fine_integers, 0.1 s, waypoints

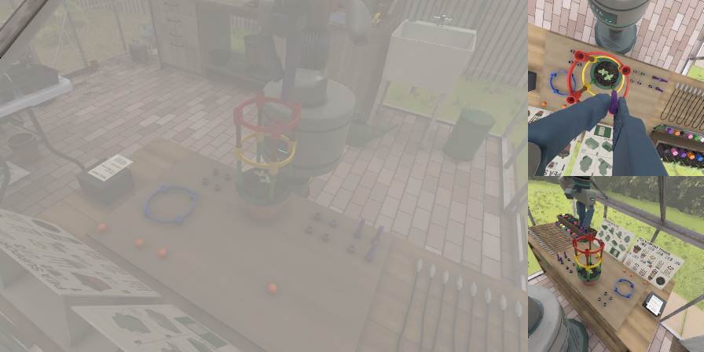R 392 192 1260, -1 2 -100, -23 97 3, 10. Base. Camera 885 570 1533, -57 -49 -66, -68 73 4
39190,19234,126039,3565,-31113,-391,1041,0,0,0

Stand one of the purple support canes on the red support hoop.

45288,12748,126456,3545,-31195,57,0,56,76,0
